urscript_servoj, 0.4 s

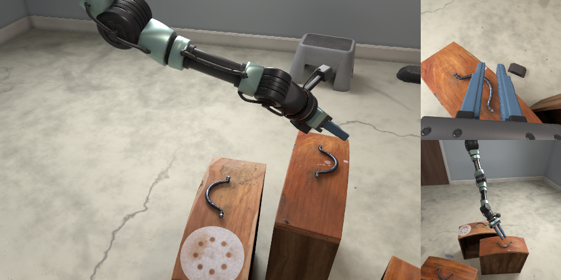R joints -23 32 33 47 29 -40 116, 675 160 519, 65 44 -62, 57 -82 0, 18. Torso joints 392. Camera 536 -578 995, -17 79 -59, 98 22 1
servoj([-0.3934, 0.5619, 0.5839, 0.8250, 0.5047, -0.6983, 2.0281])
rq_move(198)
set_torso([0.392])

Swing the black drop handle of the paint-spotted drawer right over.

servoj([-0.4022, 0.5526, 0.5817, 0.8615, 0.4918, -0.7169, 2.0557])
set_torso([0.349])
